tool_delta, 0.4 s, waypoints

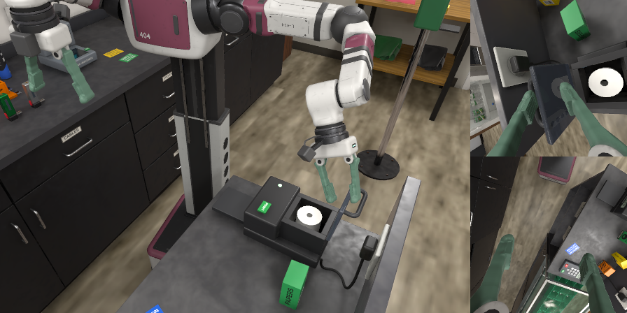R -324 344 582, 0 100 0, 94 0 -35, 100. L 232 560 516, 23 82 -53, -75 49 44, 37. Camera 770, 0 66 75, 100 0 0

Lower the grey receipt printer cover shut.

R500501500 L506543481493500497483
